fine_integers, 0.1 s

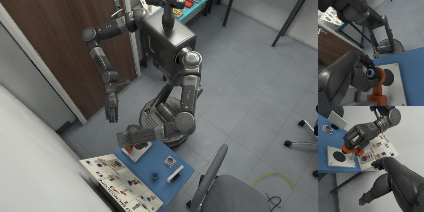R 450 66 987, 29 19 -94, 45 84 31, 96, tips 15 -12 123, 21 106 124, 4 106 125, -13 107 122, -28 104 102. L 426 257 949, 6 1 -100, 83 55 5, 35, tips 16 -21 124, 25 -70 125, 6 -71 125, -10 -43 56, -22 -42 51. Base. Camera 590 708 2126, -29 -40 -87, -78 62 -2
45024,6621,98698,7347,27865,3839,9600,1495,-1206,12305,2111,10566,12423,395,10634,12532,-1254,10671,12162,-2815,10437,10222,42599,25690,94898,14622,27286,492,3491,1632,-2063,12446,2481,-6998,12541,632,-7109,12540,-1010,-4262,5603,-2183,-4182,5117,0,0,0

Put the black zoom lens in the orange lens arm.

45033,6579,98741,7344,27854,3850,9600,1492,-1200,12307,2112,10562,12425,393,10631,12533,-1256,10666,12164,-2816,10434,10224,42672,25652,94970,18535,24872,478,2223,1632,-1963,12446,2481,-7098,12541,732,-7109,12540,-1021,-4285,5569,-2120,-4097,5182,-18,2,0
